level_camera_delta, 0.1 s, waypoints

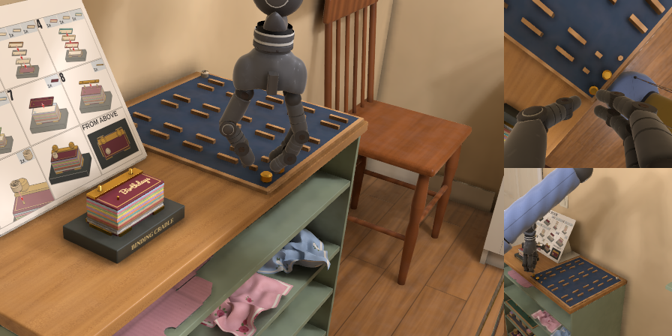R 52 483 971, -1 100 -1, 100 1 6, 23, tips 0 -23 176, 15 23 178, -15 22 178. Camera 1346, 3 46 89, 100 -7 0

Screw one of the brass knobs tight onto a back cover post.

R509508505500501499501t500499500i500500500m500500500
